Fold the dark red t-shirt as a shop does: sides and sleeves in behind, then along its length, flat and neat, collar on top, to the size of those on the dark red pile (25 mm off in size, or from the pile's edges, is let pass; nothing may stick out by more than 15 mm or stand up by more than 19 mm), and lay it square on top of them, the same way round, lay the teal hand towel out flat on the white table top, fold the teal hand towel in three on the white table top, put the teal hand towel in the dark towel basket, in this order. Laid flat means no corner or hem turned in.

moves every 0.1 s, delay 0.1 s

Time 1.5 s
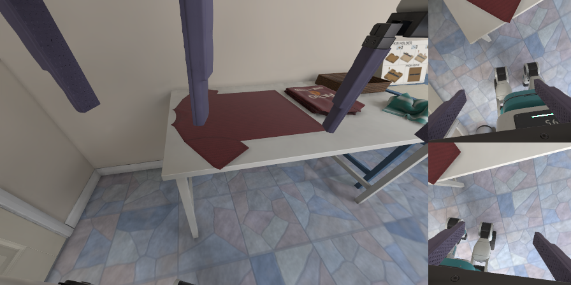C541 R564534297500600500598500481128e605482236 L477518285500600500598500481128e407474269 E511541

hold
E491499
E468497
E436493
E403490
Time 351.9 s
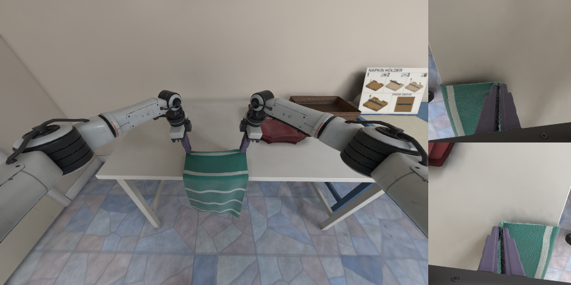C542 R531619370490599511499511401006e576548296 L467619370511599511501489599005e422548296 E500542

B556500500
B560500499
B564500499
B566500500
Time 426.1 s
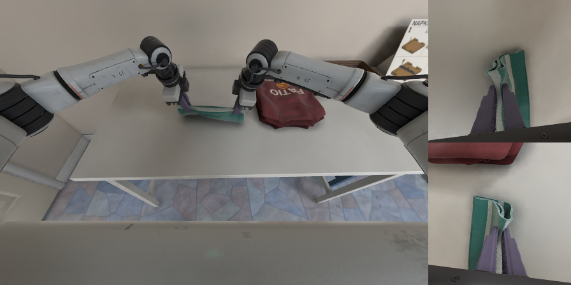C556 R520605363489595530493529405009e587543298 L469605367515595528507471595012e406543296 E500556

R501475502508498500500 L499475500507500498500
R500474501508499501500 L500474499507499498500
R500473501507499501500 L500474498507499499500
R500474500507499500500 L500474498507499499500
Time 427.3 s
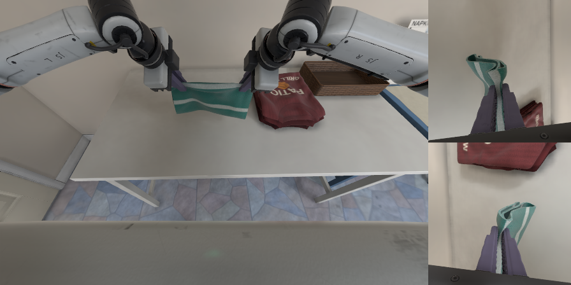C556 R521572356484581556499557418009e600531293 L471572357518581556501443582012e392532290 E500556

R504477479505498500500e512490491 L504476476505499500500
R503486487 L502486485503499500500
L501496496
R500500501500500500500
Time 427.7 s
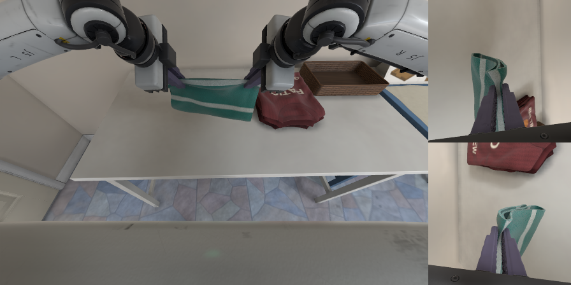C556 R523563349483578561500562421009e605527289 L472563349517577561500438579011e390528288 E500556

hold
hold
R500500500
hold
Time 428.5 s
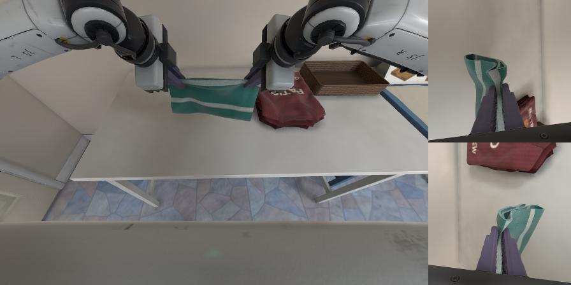C556 R523564349483578560500561421009e605527289 L472564349517578561500439579011e390528288 E500556

hold
hold
hold
hold
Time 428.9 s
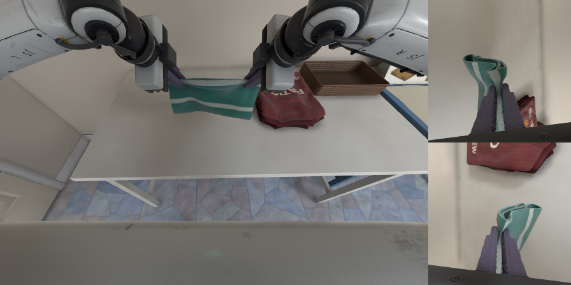C556 R523564349483578560500561421009e605527289 L472564349517578561500439579011e390528288 E500556

hold
hold
hold
hold
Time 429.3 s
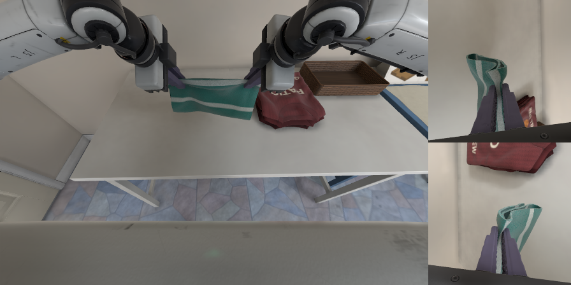C556 R523564349483578560500561421009e605527289 L472564349517578561500439579011e390528288 E500556

hold
hold
hold
hold
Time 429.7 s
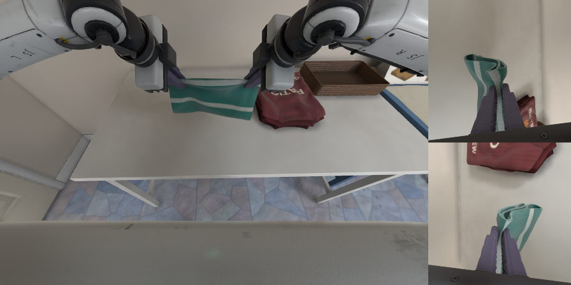C556 R523564349483578560500561421009e605527289 L472564349517578561500439579011e390528288 E500556

hold
hold
hold
hold
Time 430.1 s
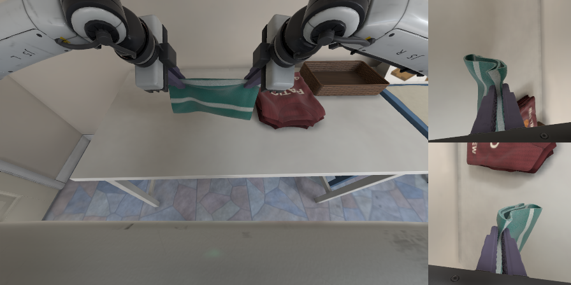C556 R523564349483578560500561421009e605527289 L472564349517578561500439579011e390528288 E500556

hold
hold
hold
hold
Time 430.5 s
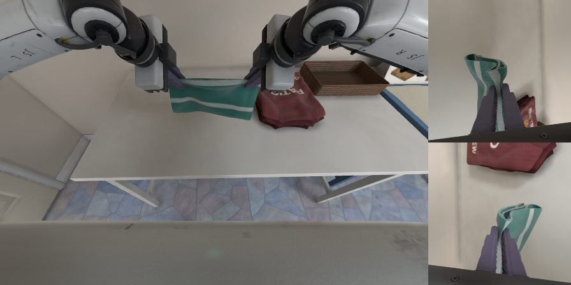C556 R523564349483578560500561421009e605527289 L472564349517578561500439579011e390528288 E500556

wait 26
B501500499
B501500495
B500500489
B500500481
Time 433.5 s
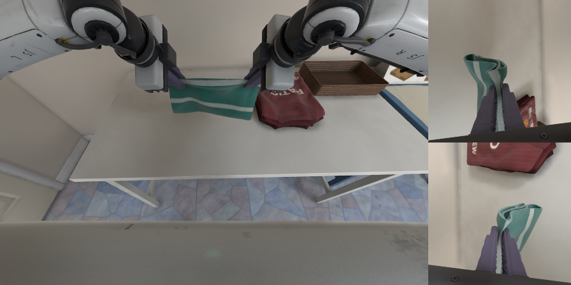C556 R523564349483578560500561421009e605527289 L472564349517578561500439579011e390528288 E500556

B500500474
R501500500 B500500468
B500500462
L501499500 B500500456
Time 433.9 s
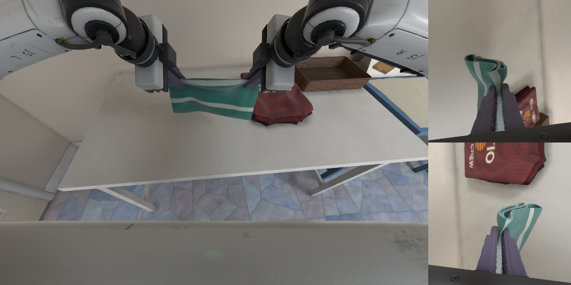C556 R523564349483578560500561421009e605527289 L472564349517578561500439579012e390528288 E500556

R501500500 B500500450
B500500445
R501500500 B500500440
B500500435
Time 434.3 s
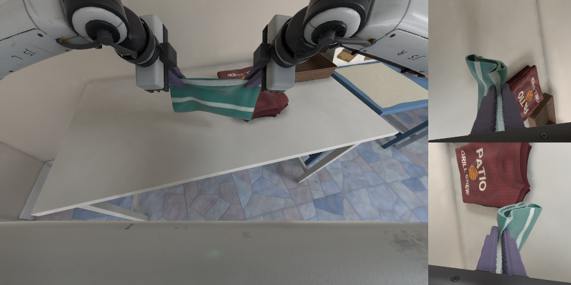C556 R523564349483578561501562421009e605527289 L473564350517578561500438579012e391528288 E500556

R501500500500501501500 B500500431
L501500500 B500500428
B500500425
B500500422
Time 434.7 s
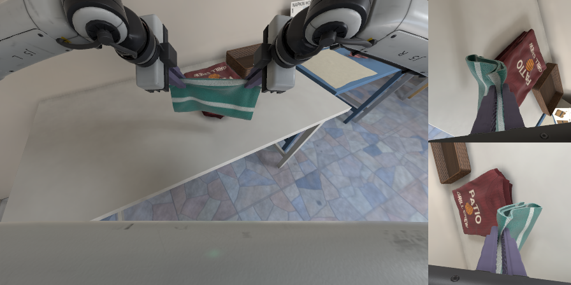C556 R523564349482578561500562421009e606528288 L473563350517578561500438579011e391528288 E500556

B500500420
B500500419
B500500418
B500500418
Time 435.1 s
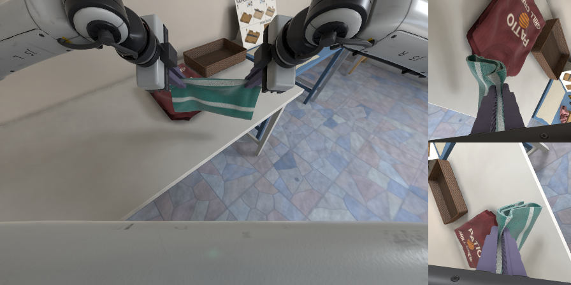C556 R523564349482578561500562421009e606528288 L473564350517578561500438579011e391528288 E500556

B500500418
B500500419
B500500420
B500500423
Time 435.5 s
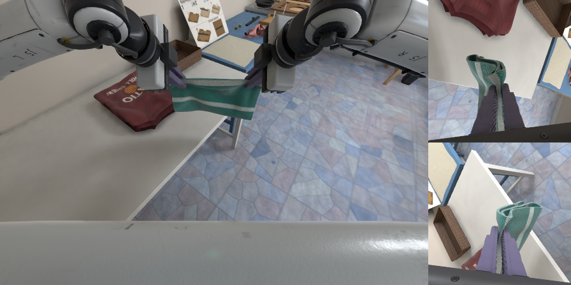C556 R523564349482578561500562421009e606528288 L473564350517578561500438579011e391528288 E500556

B500500425
B500500428
B500500432
B500500437
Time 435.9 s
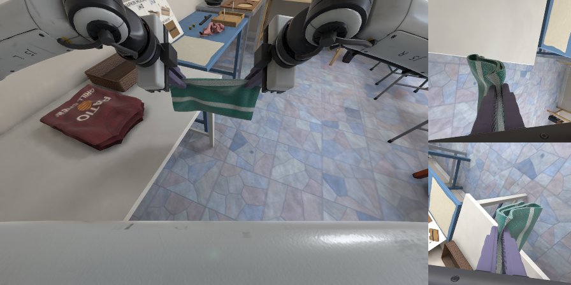C556 R523564349482578561500562421008e606528288 L473564350517578561500438579011e391528288 E500556

B500500441
B500500445
L499500499 B500500451
B500500457
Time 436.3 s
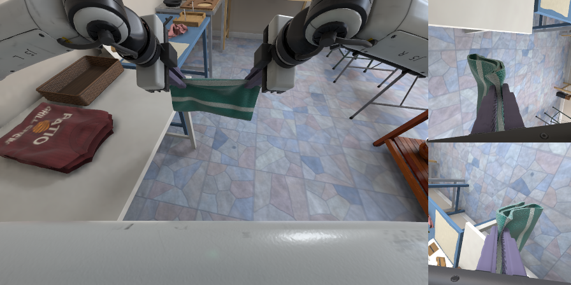C556 R523564349482578561500562421008e606528289 L473564350517578561500438579011e391528288 E500556

R499499500 B500500463
B500500469
B500500476
L499499500 B500500482
